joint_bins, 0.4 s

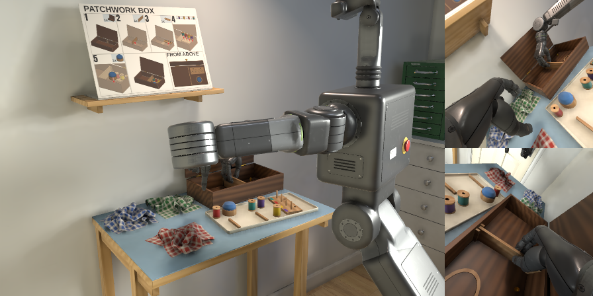R joints 63 24 -59 51 95 -70 -62, 580 -136 51, -5 4 -100, 22 97 3, 3, tips 14 38 125, 20 57 126, 2 56 125, -10 43 56, -22 42 51. L joints 95 68 -110 122 46 -23 42, 462 177 172, 26 -22 -94, -73 60 -34, 73, tips 15 -2 125, 24 -90 126, 6 -91 125, -10 -40 66, -21 -39 60. Torso joints 320. Base. Camera -392 1082 604, 62 -74 -26, -77 -64 -2

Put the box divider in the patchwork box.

128 128 128 128 128 128 128 57 128 119 128 129 137 128 129 137 128 128 127 130 128 128 130 128 128 128 128 128 128 128 195 128 128 128 128 128 128 128 128 128 128 128 128 128 128 128 128 128 128 128
